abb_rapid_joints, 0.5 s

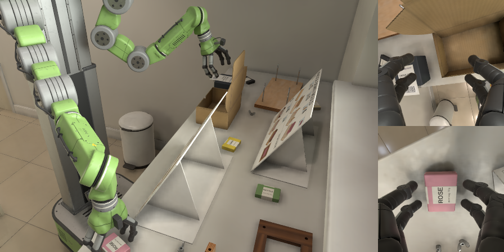R joints 16 46 18 21 148 102 45, 646 -361 23, 0 0 -100, 6 100 0, 71, tips 18 -45 147, 18 43 147, -18 43 147, -18 -43 147. L joints 40 -27 68 92 51 -136 101, 400 468 199, 33 28 -90, 5 -96 -28, 86, tips 18 51 147, 18 -51 147, -18 -51 147, -18 51 147. Torso joints 716. Base. Camera 1137 -646 723, -54 66 -53, 77 63 0
T_ROB_R: MoveAbsJ [16.2,45.8,17.6,21.2,148.2,102.0,45.5], vmax, fine, tool0;
T_ROB_R: g_MoveTo 71.3;
T_ROB_R: Set_thumb [18.4,-44.7,147.0];
T_ROB_R: Set_index [18.4,42.7,146.7];
T_ROB_R: Set_middle [-18.4,42.7,146.7];
T_ROB_R: Set_ring [-18.4,-42.6,146.6];
T_ROB_L: MoveAbsJ [40.5,-27.1,67.6,92.1,51.1,-136.1,100.5], vmax, fine, tool0;
T_ROB_L: g_MoveTo 85.7;
T_ROB_L: Set_thumb [18.4,50.7,146.7];
T_ROB_L: Set_index [18.4,-51.0,146.7];
T_ROB_L: Set_middle [-18.4,-51.0,146.7];
T_ROB_L: Set_ring [-18.4,51.0,146.7];
Set_torso [715.7];
Set_base [0.0,0.0,0.0];

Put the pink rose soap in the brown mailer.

T_ROB_R: MoveAbsJ [16.1,46.1,16.7,21.3,148.6,101.0,45.9], vmax, fine, tool0;
T_ROB_R: g_MoveTo 67.3;
T_ROB_R: Set_thumb [18.4,-41.3,146.5];
T_ROB_R: Set_index [18.4,42.1,146.7];
T_ROB_R: Set_middle [-18.4,42.1,146.7];
T_ROB_R: Set_ring [-18.4,-42.5,146.4];
T_ROB_L: g_MoveTo 85.6;
T_ROB_L: Set_thumb [18.4,50.9,147.2];
T_ROB_L: Set_index [18.4,-51.3,146.8];
T_ROB_L: Set_middle [-18.4,-51.3,146.8];
T_ROB_L: Set_ring [-18.4,51.4,146.8];
